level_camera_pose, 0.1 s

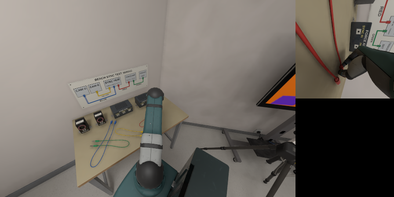R 98 805 767, 58 65 49, -62 -4 79, 4, tips 14 32 124, 16 56 125, 6 44 71. Base. Head -53 39. Camera 817, 0 63 77, 100 0 0
R524701442558565549438496579004t500500500i500500500m500500500 B500500500 E500500

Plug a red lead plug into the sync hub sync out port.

R524701442558565549438496579000t501505499i501496499m500500497
